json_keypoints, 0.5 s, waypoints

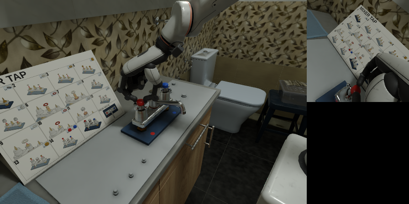R 593 173 140, 1 1 -100, 82 58 1, 9, tips 24 44 155, 25 85 157, 9 64 90, -14 60 80, -31 59 72. Base. Camera 192 515 453, 60 -61 -52, -72 -69 -2
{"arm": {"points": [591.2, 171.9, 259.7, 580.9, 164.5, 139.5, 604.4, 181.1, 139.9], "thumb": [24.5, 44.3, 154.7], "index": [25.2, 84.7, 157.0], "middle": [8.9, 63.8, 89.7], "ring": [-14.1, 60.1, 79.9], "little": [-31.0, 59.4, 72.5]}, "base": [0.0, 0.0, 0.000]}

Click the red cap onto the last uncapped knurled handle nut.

{"arm": {"points": [590.6, 171.9, 256.5, 583.9, 166.9, 136.4, 600.2, 178.5, 136.7], "thumb": [25.4, 52.9, 151.6], "index": [26.6, 76.6, 153.4], "middle": [9.0, 63.9, 89.7], "ring": [-14.3, 60.4, 79.5], "little": [-30.2, 58.8, 72.4]}, "base": [0.0, -0.1, 0.000]}
